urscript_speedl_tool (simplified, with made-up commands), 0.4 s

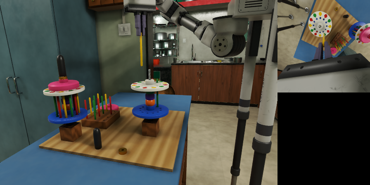R 9 -50 718, 0 100 1, -90 0 -44, 7. Base. Camera 1172, -1 25 97, 100 4 0

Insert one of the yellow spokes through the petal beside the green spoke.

speedl(in_tool([0.096, -0.113, 0.059, 0.00, 0.00, 0.00]), a=5)
rq_move(255)
set_base([0.000, 0.000, 0.000])
